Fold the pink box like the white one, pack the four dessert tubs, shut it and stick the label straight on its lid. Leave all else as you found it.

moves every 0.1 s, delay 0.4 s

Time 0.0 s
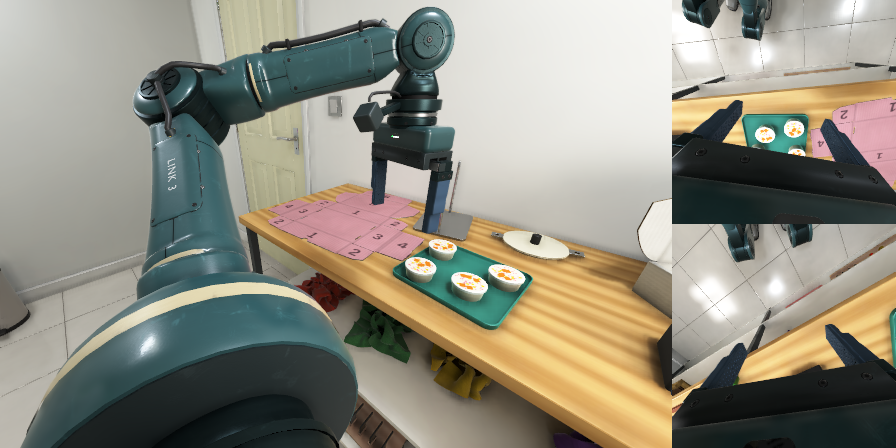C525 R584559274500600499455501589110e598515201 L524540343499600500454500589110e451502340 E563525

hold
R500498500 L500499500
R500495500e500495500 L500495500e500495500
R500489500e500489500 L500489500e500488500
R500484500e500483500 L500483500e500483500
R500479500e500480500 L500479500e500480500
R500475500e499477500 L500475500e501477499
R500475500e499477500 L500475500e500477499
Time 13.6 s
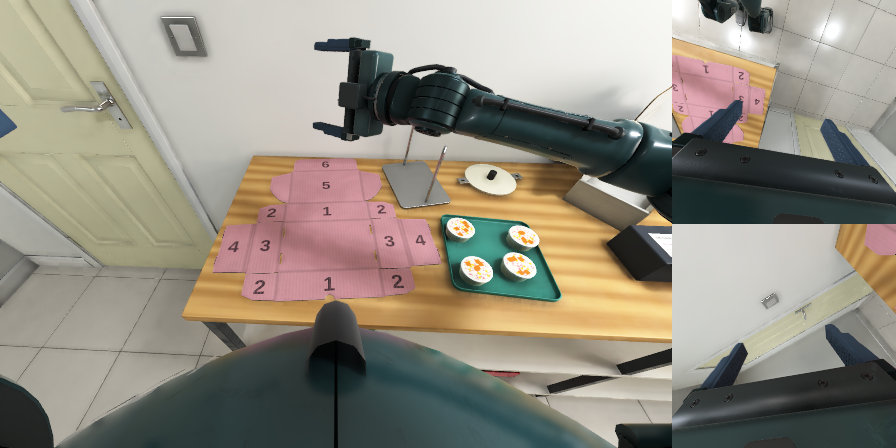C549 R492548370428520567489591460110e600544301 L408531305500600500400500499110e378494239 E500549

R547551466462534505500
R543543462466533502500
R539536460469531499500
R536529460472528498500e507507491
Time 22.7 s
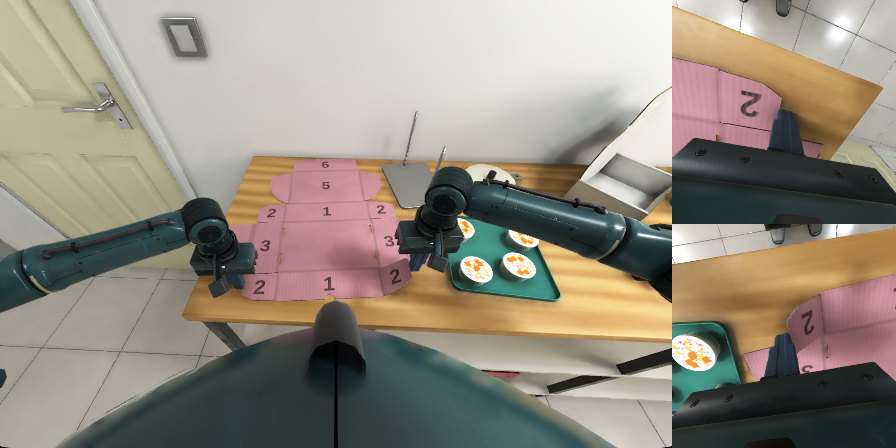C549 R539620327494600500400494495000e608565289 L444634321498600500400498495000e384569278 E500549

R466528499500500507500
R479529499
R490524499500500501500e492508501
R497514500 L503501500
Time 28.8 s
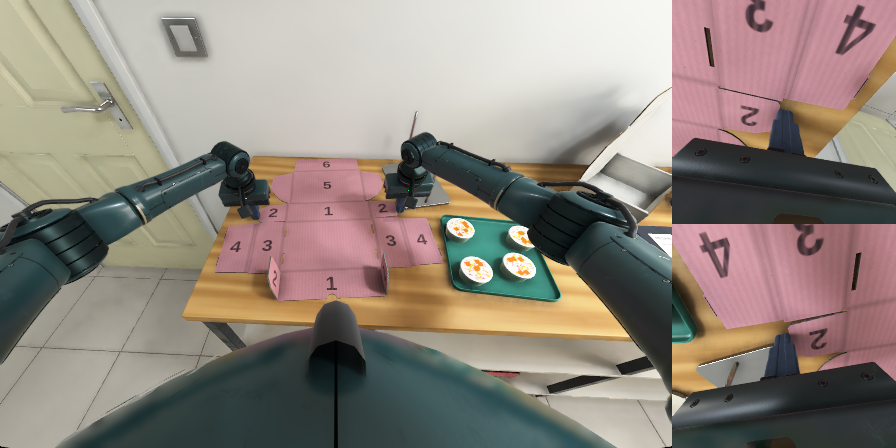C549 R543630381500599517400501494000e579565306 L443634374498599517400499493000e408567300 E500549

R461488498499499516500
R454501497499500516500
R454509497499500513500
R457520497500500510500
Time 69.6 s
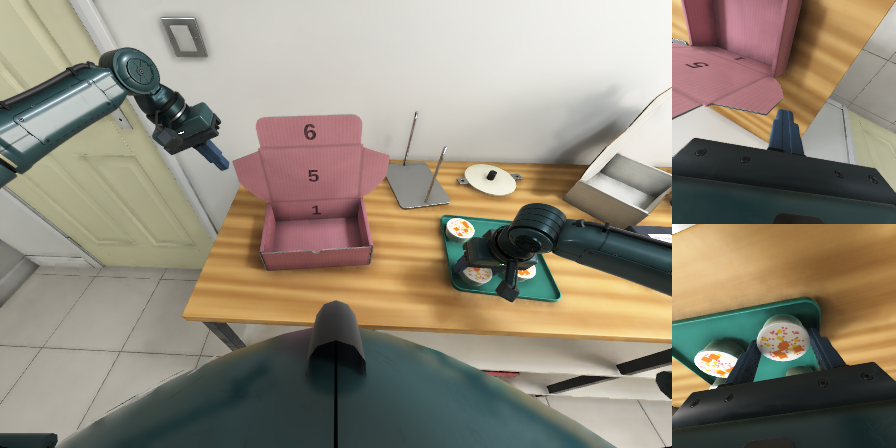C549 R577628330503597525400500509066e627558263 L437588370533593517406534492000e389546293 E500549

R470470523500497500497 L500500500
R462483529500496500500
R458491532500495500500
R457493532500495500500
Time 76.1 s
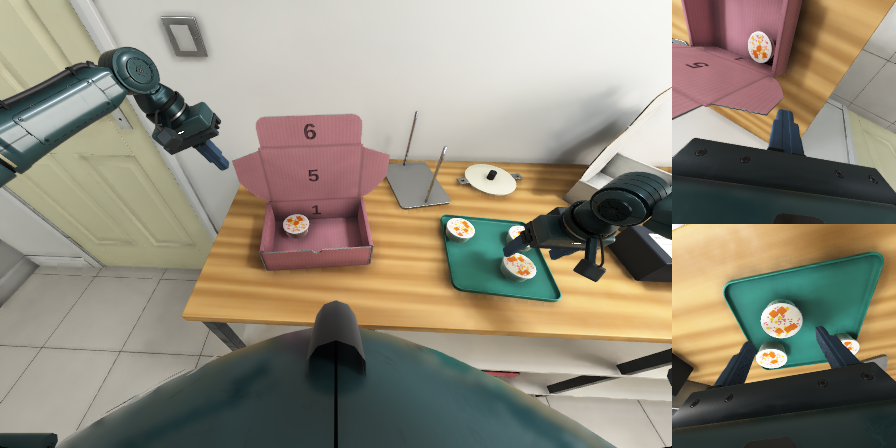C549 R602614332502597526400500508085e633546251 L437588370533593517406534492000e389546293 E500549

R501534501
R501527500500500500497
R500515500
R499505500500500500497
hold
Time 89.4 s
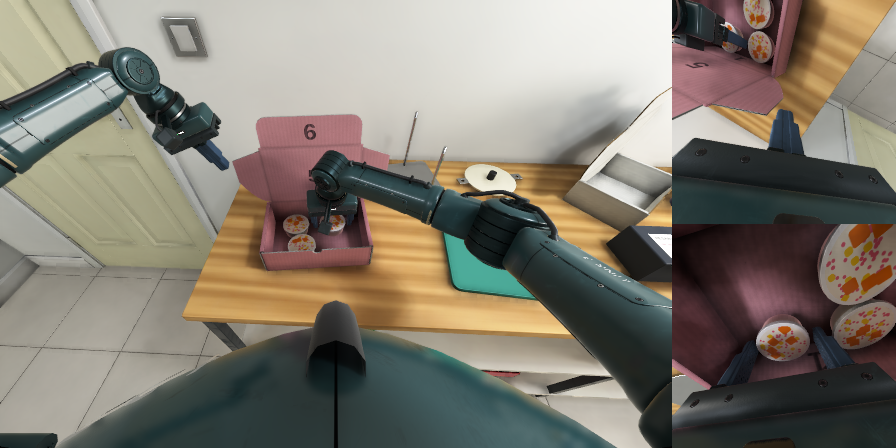C549 R495628365498597526400500492078e558569308 L437588370533593517406534492000e389546293 E500549

R507453497e514479508
R516454496
R533466496500501500500
R548484496500502500507
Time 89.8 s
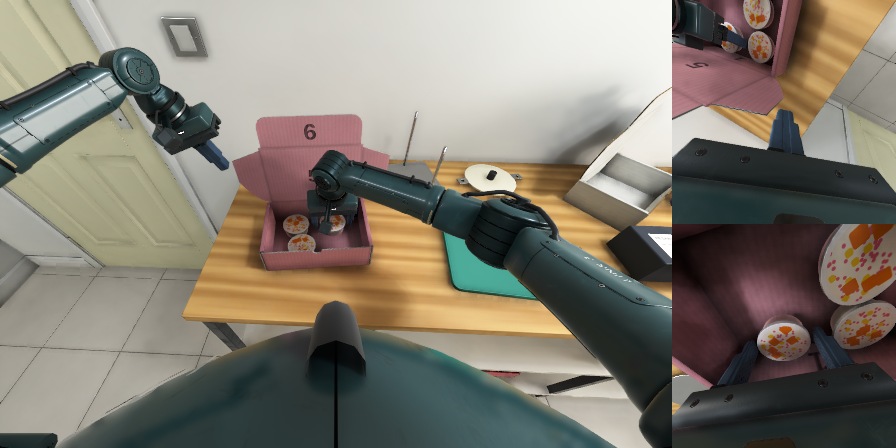C549 R495626365498597526400500492078e559569308 L437588370533593517406534492000e389546293 E500549

R556497495
R558501495499502500500
R557502495499502500500e546498482
R556502495500502500500e543494481
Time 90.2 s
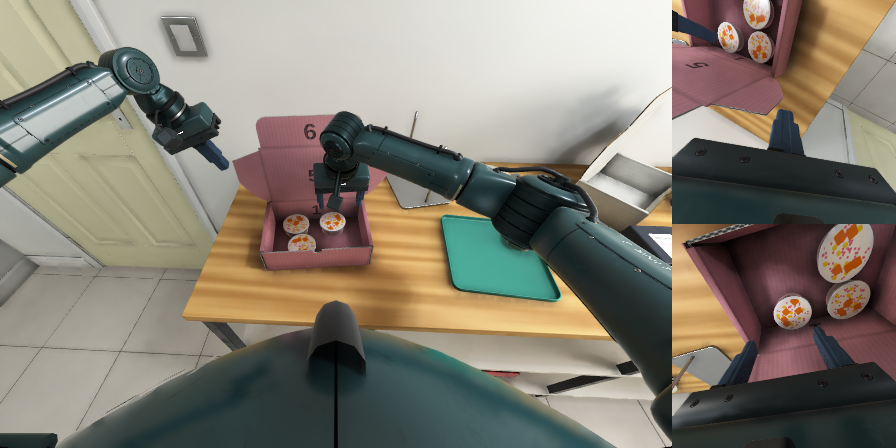C549 R502608363498596526400500492078e568561310 L437588370533593517406534492000e389546293 E500549

R557503495500502499500e541497477
R557505494499503499500e538498475
R557505494499503500500
R557505494500503500500
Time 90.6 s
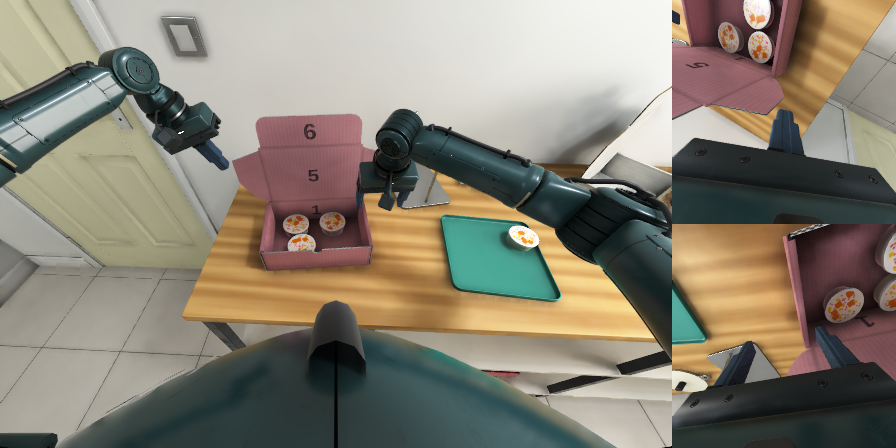C549 R526607362498597526400499495085e588562304 L437588370533593517406534492000e389546293 E500549

R556505494500503500500
R557505494
R556505494500502500500
R557506494500503500500
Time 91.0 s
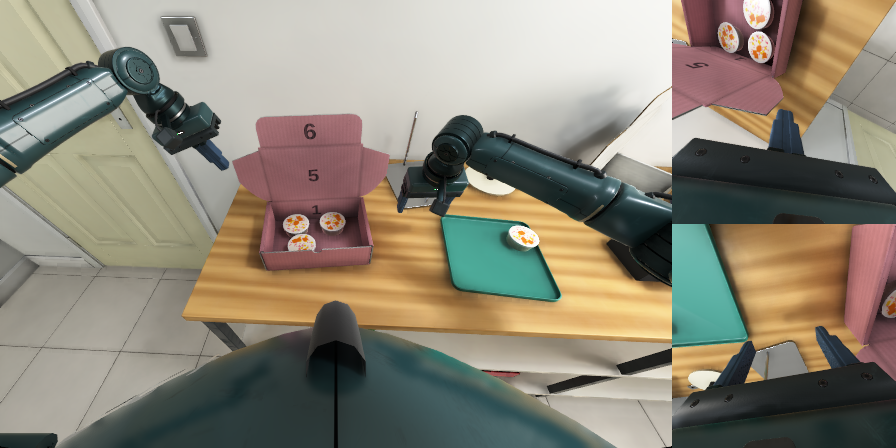C549 R550608360500597526400500499085e605560293 L437588370533593517406534492000e389546293 E500549

R557506493499503500500
R557505494499503499500e516489477
R556505494500503499500e514488479
R554504494500503500500
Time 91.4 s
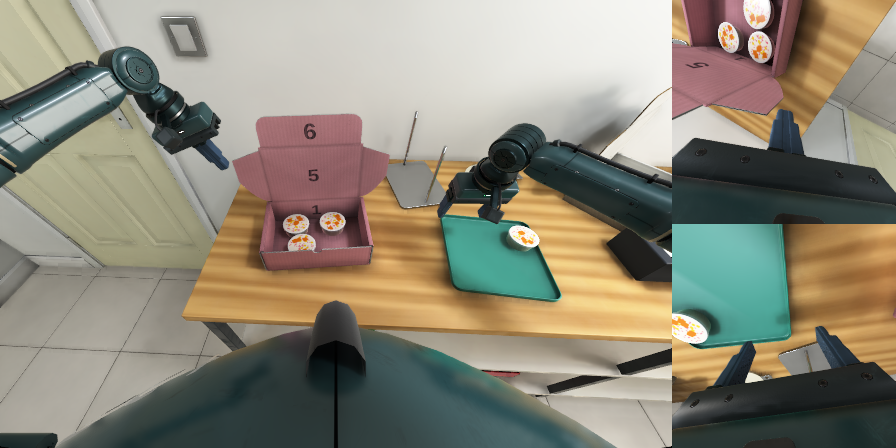C549 R574611357500596526400500502085e617558281 L437588370533593517406534492000e389546293 E500549

R547504494
R537503496500501500500
R520503498
R507501500500501500500
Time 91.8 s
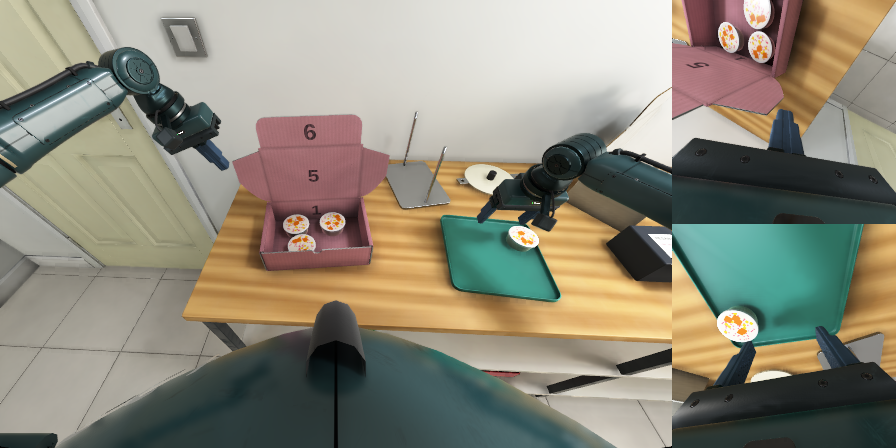C549 R599613355502597526400500506085e625554271 L437588370533593517406534492000e389546293 E500549

hold
hold
R503514501
R507528502500500500497
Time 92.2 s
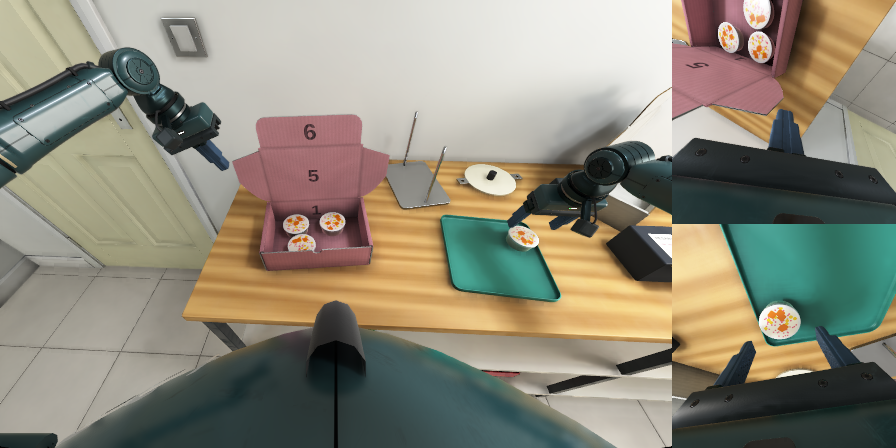C549 R614615353502597526400500508085e627553266 L437588370533593517406534492000e389546293 E500549

R506534501
R502528500500500500497
R500516499500500499497
R500505500500500499496
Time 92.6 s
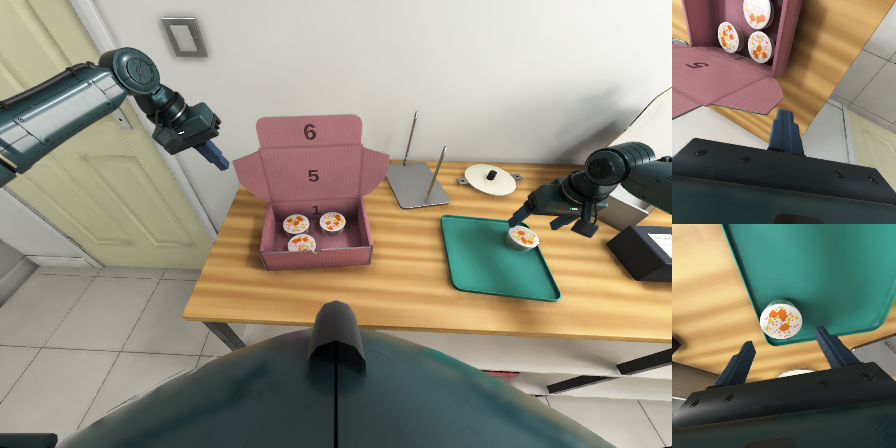C549 R615616354502597526400500509085e627553266 L437588370533593517406534492000e389546293 E500549

hold
R500500500500500500497
hold
R500499500500500500497
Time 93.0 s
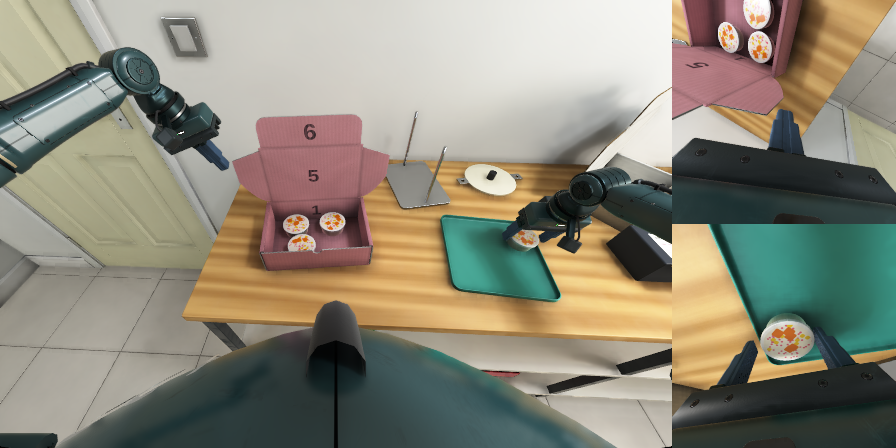C549 R616628354502597525400500509079e625557267 L437588370533593517406534492000e389546293 E500549

hold
R501500500501500500497
hold
R500500500500500500497
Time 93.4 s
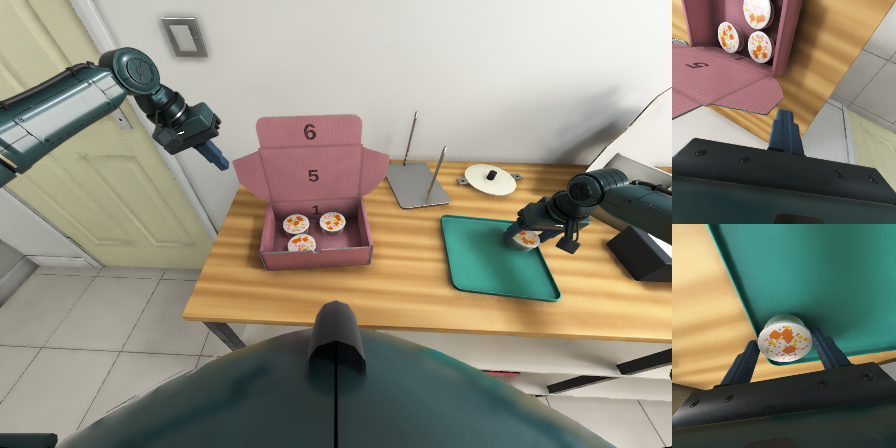C549 R616628354503597525400500509073e625557267 L437588370533593517406534492000e389546293 E500549

hold
R499500500500500500497
R500500500500500500497
R500500500500500500497
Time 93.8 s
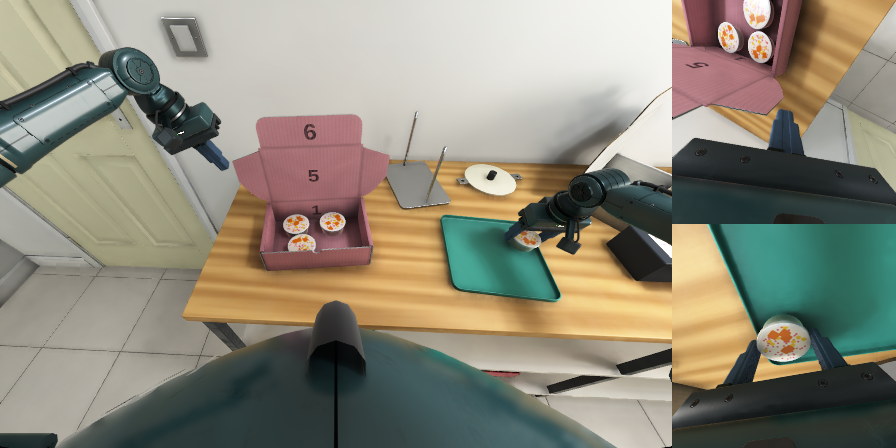C549 R617628354503596526400500509068e626557267 L437588370533593517406534492000e389546293 E500549

R500500500500500500497
R500500500500500500497
R500498500500500500497
R500485500500500500497
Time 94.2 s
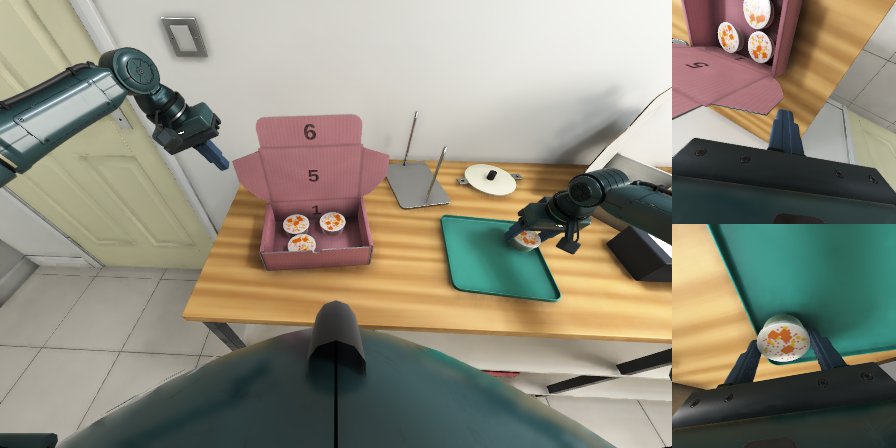C549 R617628354503597526400500509067e626557267 L437588370533593517406534492000e389546293 E500549

R498469501
R488459500500499500497
R476459499
R463471499500498500500
R452484499500497500500e496498510
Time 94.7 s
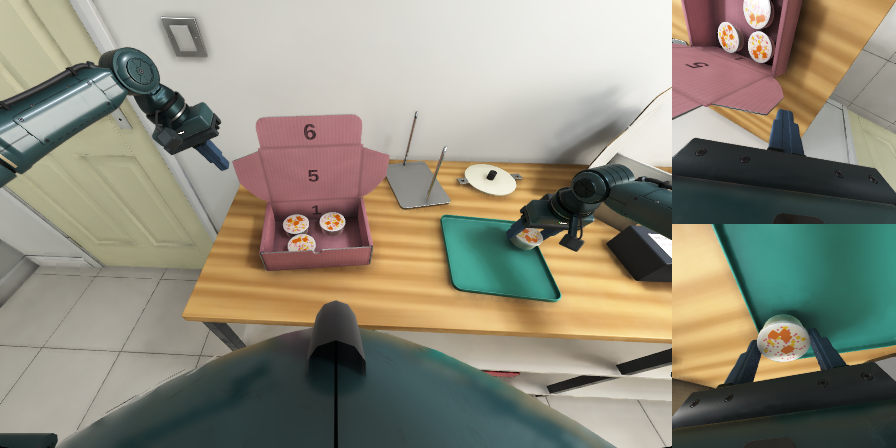C549 R616624354503597526400500509066e626556267 L437588370533593517406534492000e389546293 E500549

R446493499500496500500e493502515
R446495498500497500497e491505517
R446496498500497501500e488507520
R446496499500497501500e486508521
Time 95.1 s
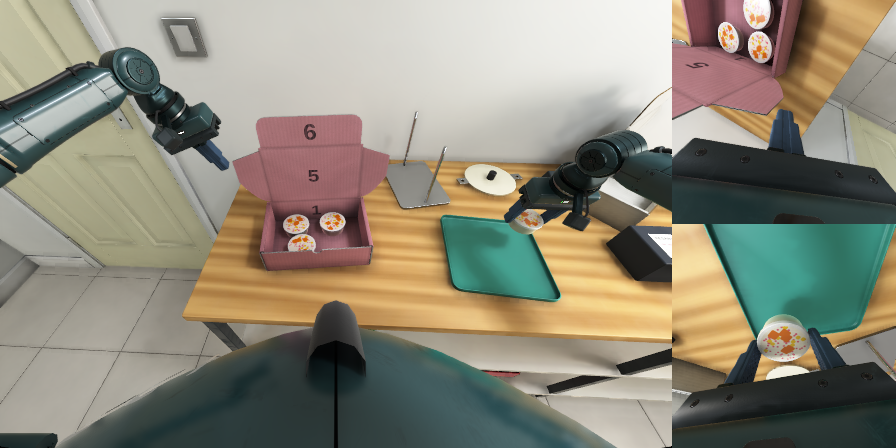C549 R605610353502597526400500507066e627553267 L437588370533593517406534492000e389546293 E500549

R446496499500496500500e484507523
R446495498500496500500
R446495498500497500500
R447496498500497501500
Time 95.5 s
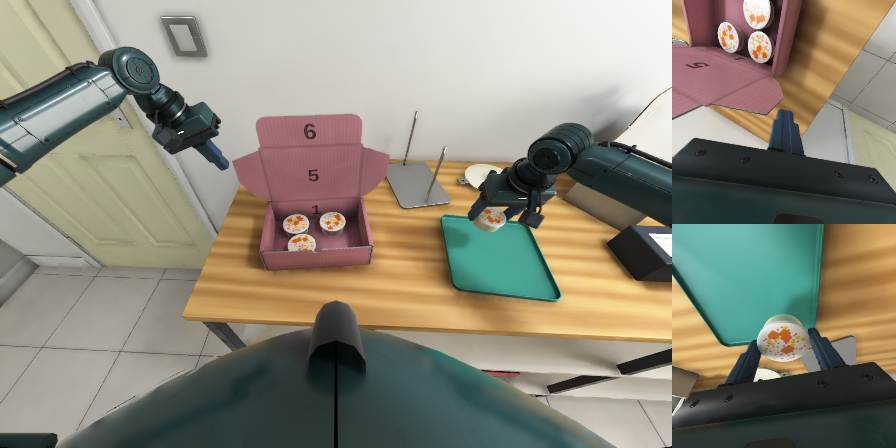C549 R582607352501597526400500502066e623554274 L437588370533593517406534492000e389546293 E500549

R446496499500497501500
R447495498500497500500
R446496498500497500500
R446497498500497500500e465503526
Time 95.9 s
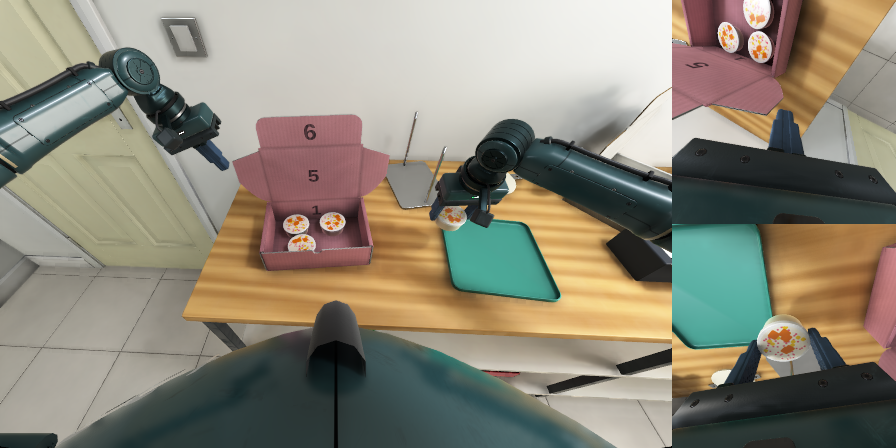C549 R559605351499597526400500497066e615558284 L437588370533593517406534492000e389546293 E500549

R446499497e462502525
R446501497e461503522
R447502496
R448506496
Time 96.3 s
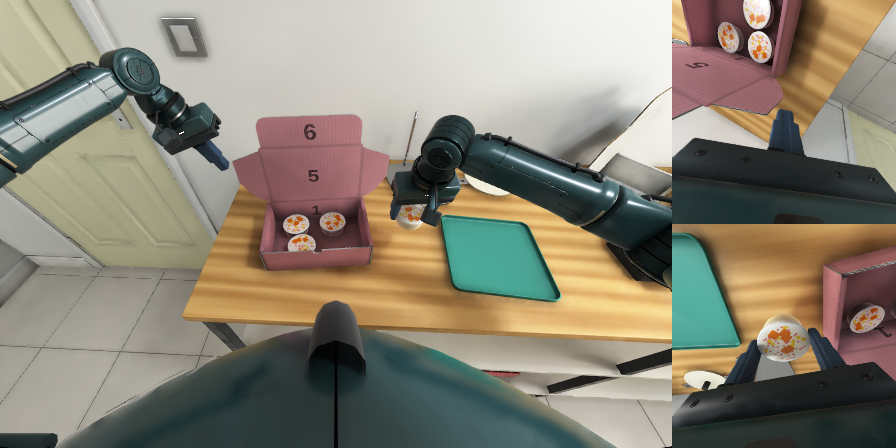C549 R536604350498597526400500493066e603561295 L437588370533593517406534492000e389546293 E500549

R455518496
R464531497
R480541498
R493545499
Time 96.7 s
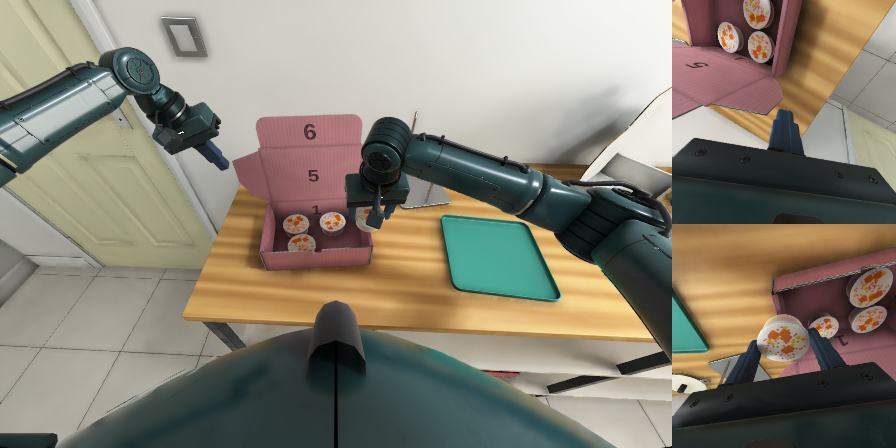C549 R513604349498597525400500492066e586562305 L437588370533593517406534492000e389546293 E500549

R500538500e499514494
R501526500501500500512e500508496
R500513499
hold
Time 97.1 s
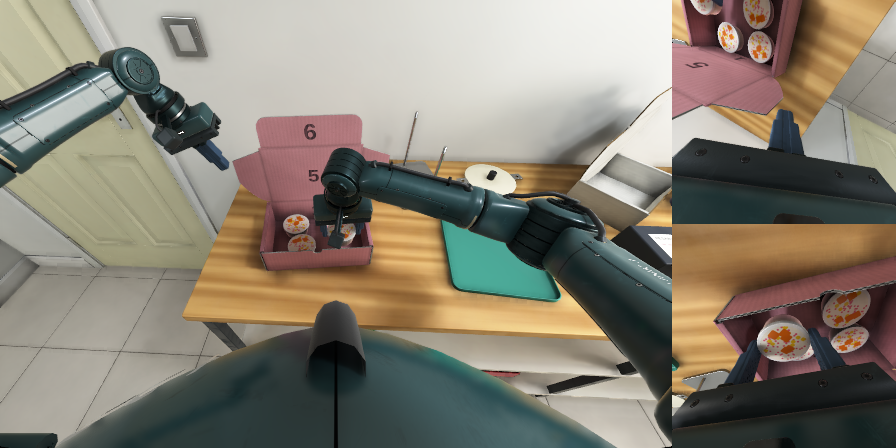C549 R501618347498597525400500492066e572568307 L437588370533593517406534492000e389546293 E500549

hold
hold
hold
R500485501 L502500500
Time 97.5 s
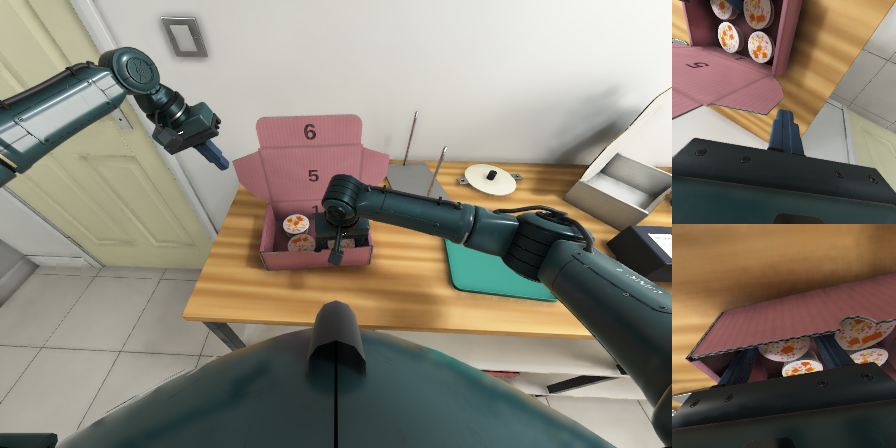C549 R501628347498597526400500492078e572573305 L437588370533593517406534492000e389546293 E500549

R500469501 L504500501
R501455501500499500500
R504452501499497500460
R515455505497489498460
R528463508494479497460
R538470511493472496464e528474500
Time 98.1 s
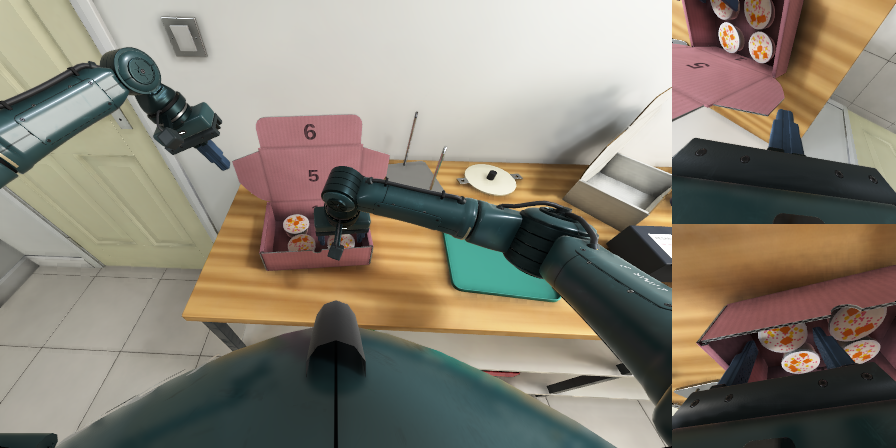C549 R501621348498597526400500492078e572570306 L438588370533593517406534492000e390546293 E500549

R541473511492470496500
R542475511492469495500
R542475511492468495500
R542474512492468495500
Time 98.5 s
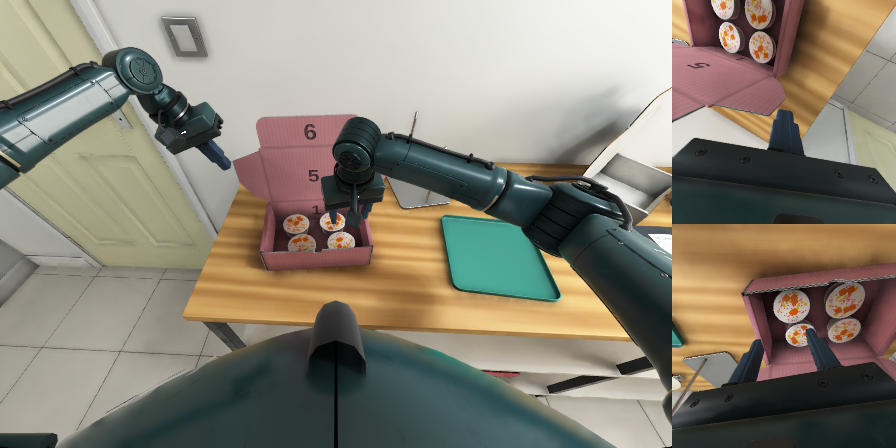C549 R507603349496598522403502476055e578562308 L438588370533593517406534492000e390546293 E500549

R540474513493469496500
R530474518495468498500
R517474524496468500500
R500474532498468502500
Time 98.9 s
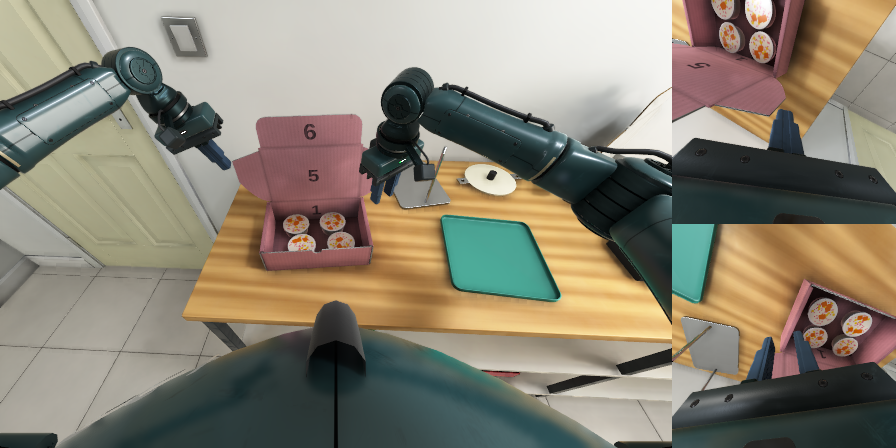C549 R524592354496599510424503436028e588552307 L438588370533593517406534492000e390546293 E500549

R487474536499468504500
R479477536500470505500
R474483532501473505500
R475505520501483503500
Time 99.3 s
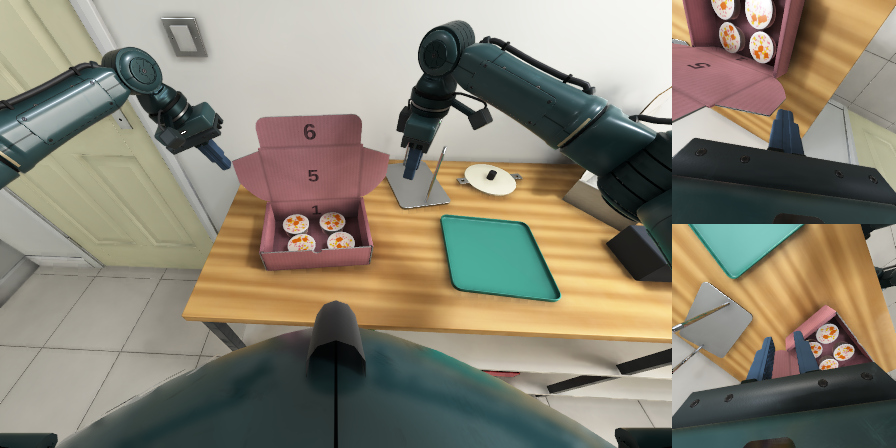C549 R537581362497600501460499408028e588544308 L438588370533593517406534492000e390546293 E500549

R478528506501493501500
R487538500
R496534499501500500472
R500520500
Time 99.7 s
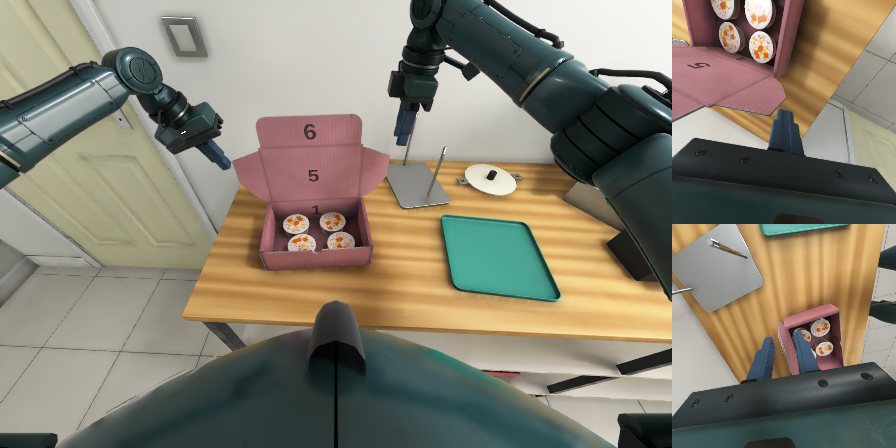C549 R530571376491600497503497400028e570535313 L438588370533593517406534492000e390546293 E500549

R500508500
hold
hold
hold
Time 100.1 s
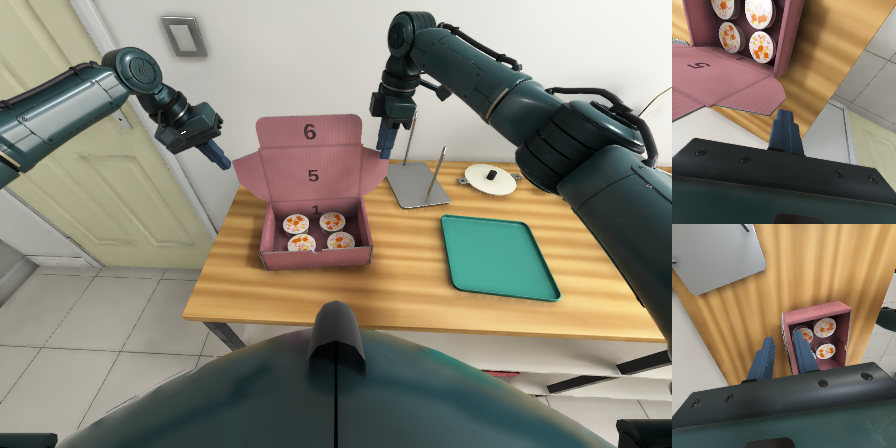C549 R524584378490599497509498400023e566541314 L438588370533593517406534492000e390546293 E500549

hold
hold
R500500501 L504500502
R500501501 L508500504
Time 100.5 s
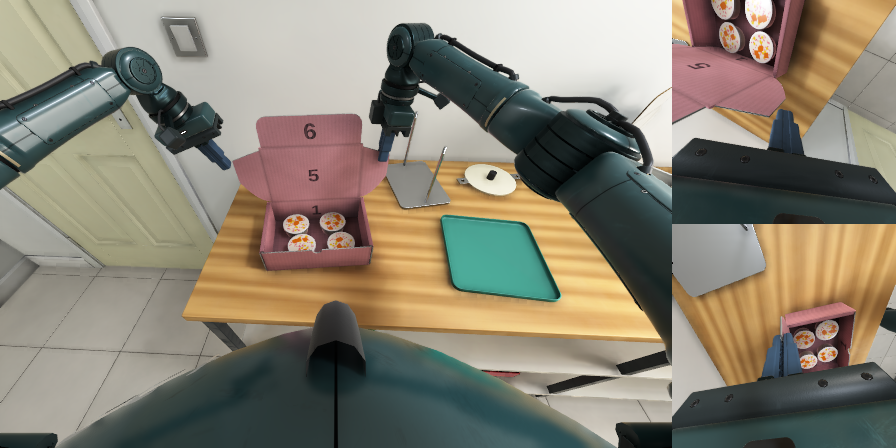C549 R524586378490599498509499400002e566542314 L438588370533593517406534492000e390546293 E500549

R500501501499502500500 L508500502
R500501499500505500500 L505500499500500499500
R499501496500511500500e509499499 L505500496501500497500
R498501494501517500500 L505500493501500495500
R498501493501520500500 L506500491500501494500
R497501492500520500500 L506500490500501494500
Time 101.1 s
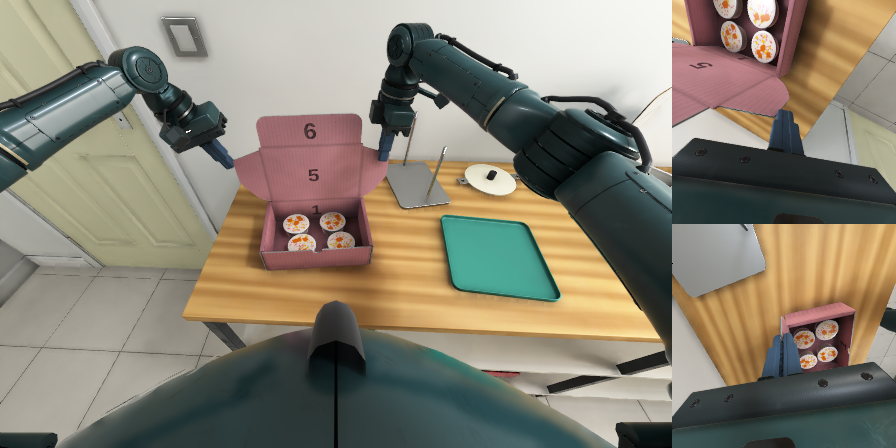C549 R524586378490599497508498400002e565542314 L439588371532593517406534492000e391546294 E500549

R497501492500520500500 L506500489500501494500
R496501493500521500500 L507500489501500493500
R495501493501521500500 L508500489501500493500
R494501493501520500500 L509500490500501493500
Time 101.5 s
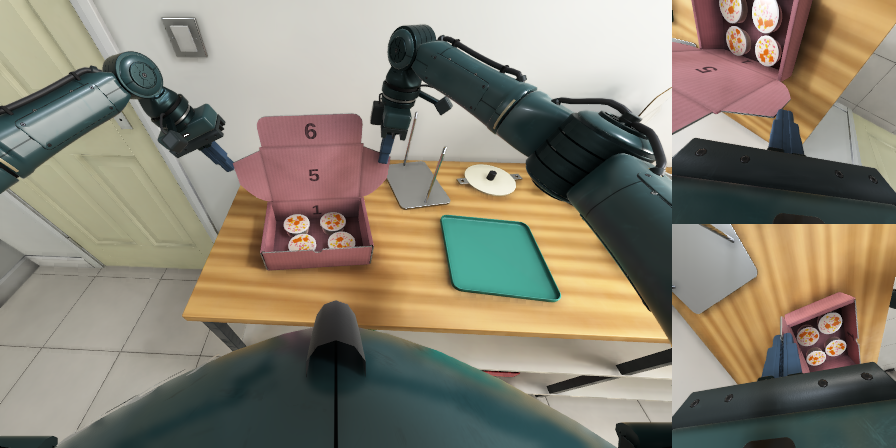C549 R524586376490600500487498401002e570543313 L440589369537591517408539492000e389547292 E500549

R494501493500520500500 L510500491500501493500
R493501493500520500500 L510500491500501493500
R492501494501520500500 L511500491500500494500
R492501494501520500500 L512500492501500494500
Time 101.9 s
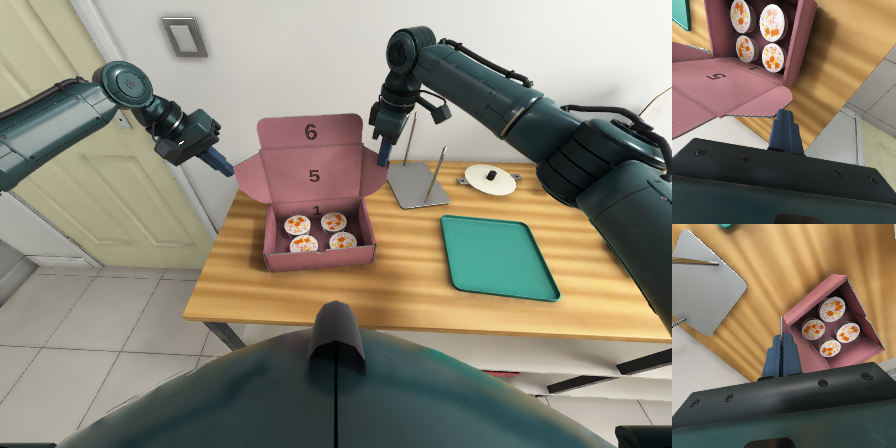C549 R523586372491600502458498409002e574545313 L442589365544588519412546492000e385549287 E500549

R492501495500520500500 L512500493501500493500
R492501495500520500500e498499501 L512500494501500493500
R491501495501520500500 L513500495500500494500e498501497
R491501496501520499500 L513500496500501494500
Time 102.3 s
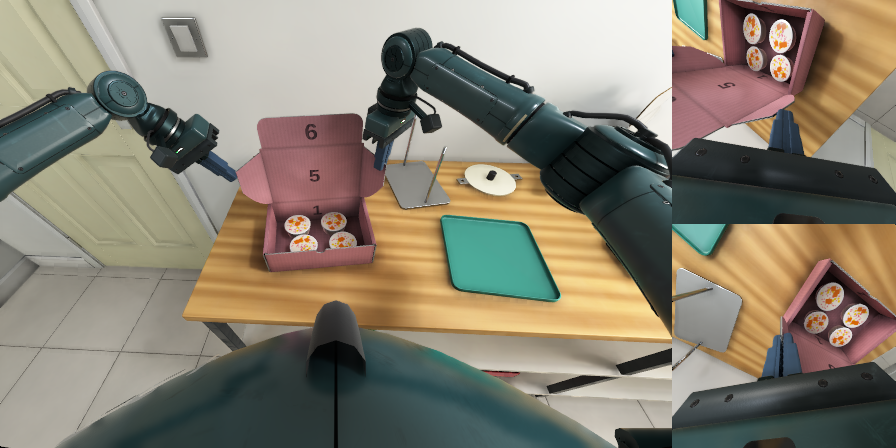C549 R522586370493600505434499425002e575546312 L444589361551584518416553492000e382551284 E500549

R491501497500520499500 L513500498
R491501496501520500500 L512500498
R491502495503519500500 L514501497501499500500
R491502493505518500500 L515502495
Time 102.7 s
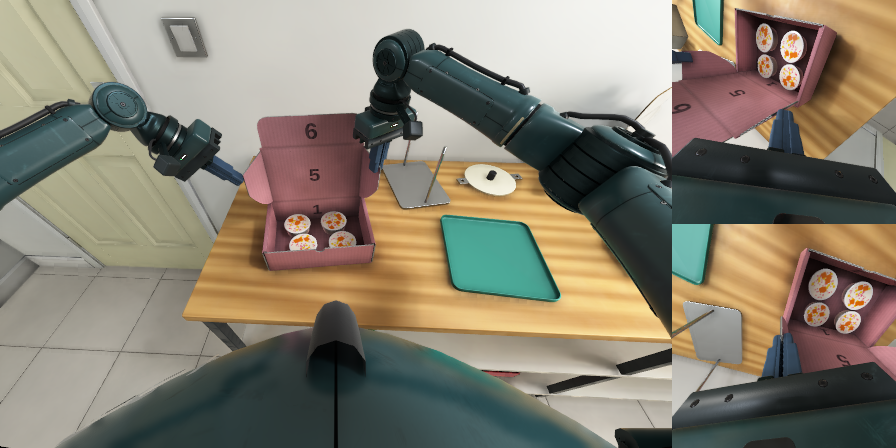C549 R519586368495600507415499448002e575546312 L449589358558579519421560493000e381552282 E500549

R492504491507518501500 L514504493502499500500
R493505490509516502500 L512505492502499499500
R496505489510511502500 L507507491502498500500
R498506490511506501500 L503507491
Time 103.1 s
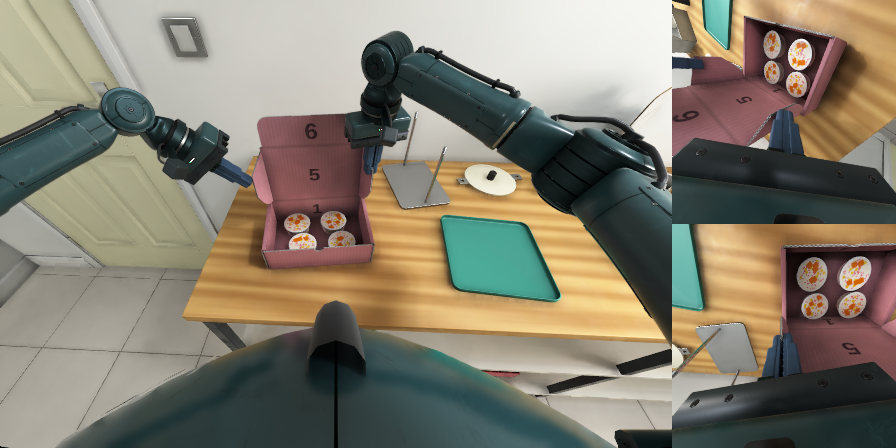C549 R516586366497600509403500474002e573547312 L454589357560577519422563493000e381553282 E500549

R498506490511503501500 L501508491501499500500
R499506490510503501500e513504495 L502508491502499500500
R499507491510502501500 L501508491502498500500
R500507491510500500500 L501509491502498500500
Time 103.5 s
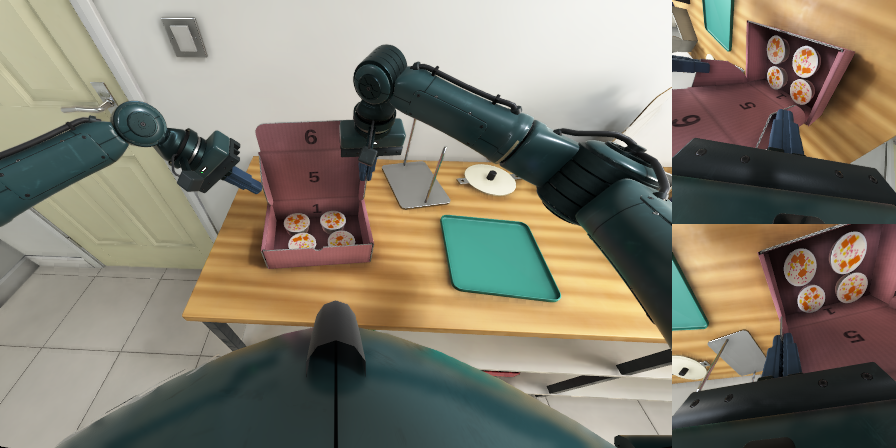C549 R513587362498598521400499496002e577551311 L459591353560577523423563493000e381554281 E500549

R500508491511500500500 L501509491502499500500
R500508491511500500500 L501510491502499500500
R501511489514500501500 L501512490502498500500
R501515488517500501500 L501516489503497500500
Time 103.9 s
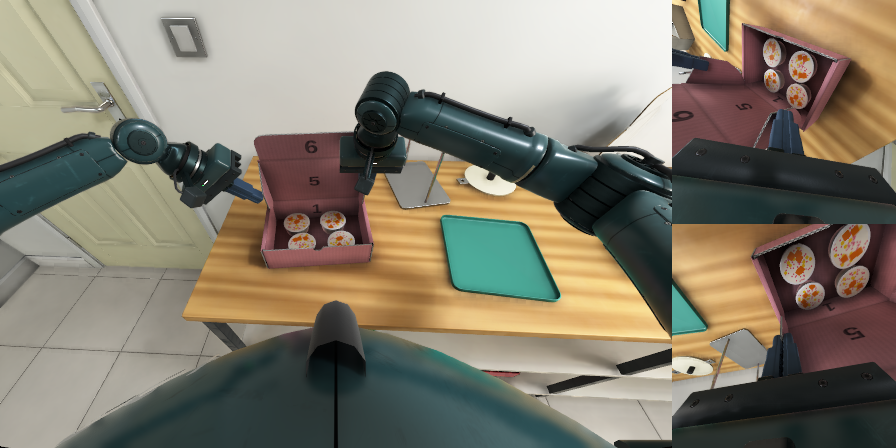C549 R513590358497593536400497500002e583553309 L459594350559576526422563493000e379554278 E500549

R501518487519499501500 L501519489504497500500
R501519488519499501500 L501520490504497500500
R501520489518500501500 L501521492503497501500
R500520490518500501500 L500519493504499501500
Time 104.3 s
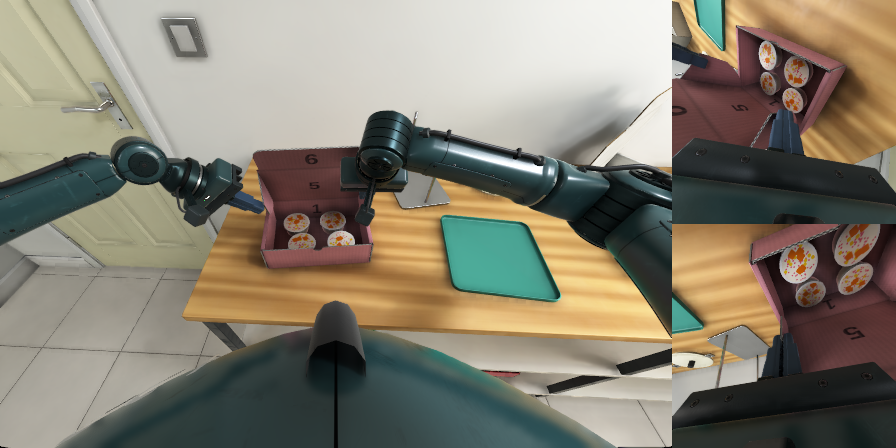C549 R513593354496585552400496500002e588557305 L460598346559575530423563493000e377555274 E500549

R501518493515499500500e502516491 L494507492505510506500
R501516495513498499500e502511493 L487493490505522511540
R502514496510497497500 L484485490506528514540
R502511497508497497500 L483485490506529514540
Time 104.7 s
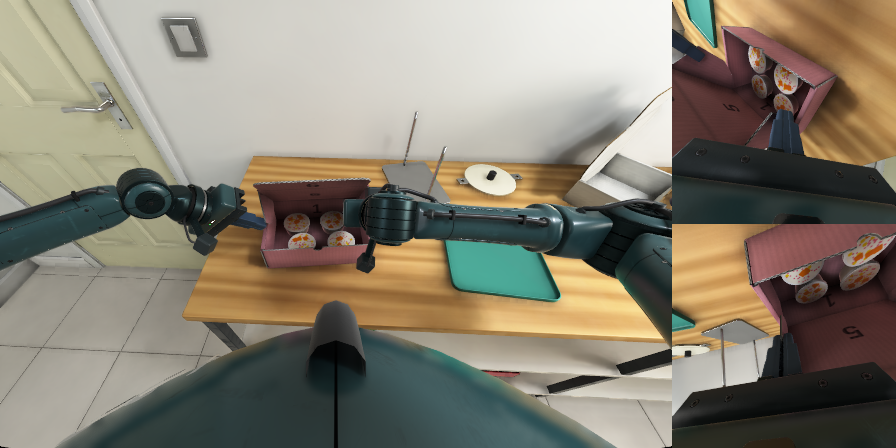C549 R514601349494565575400494498002e592566300 L460607341557574537422563493000e375557270 E500549

R501507499 L483486490506529514540
R500503499500500499500 L485486490505530514540e501489507
R500502500 L491486491504531513540e504491512
L496487493503531511540e507494516
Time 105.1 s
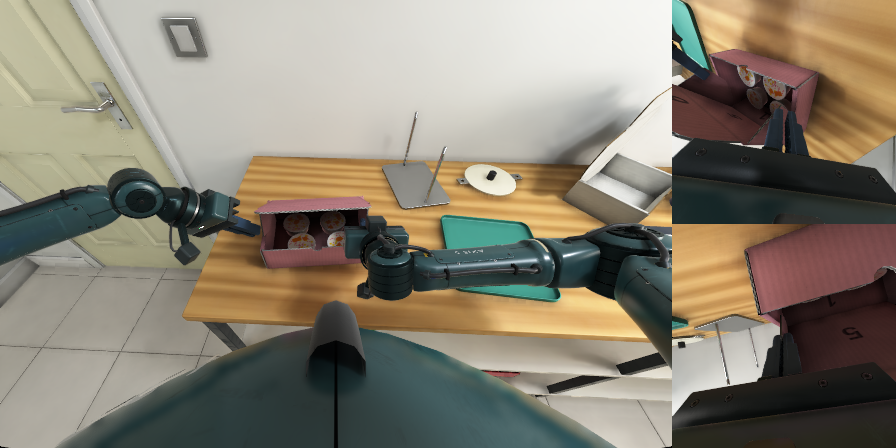C549 R514607346493547588400496494002e593571297 L456606337555579528416552519010e373555268 E500549

L502487494502531510540
L507486495501532509540
L511486495500532507538
L514486496498532507500
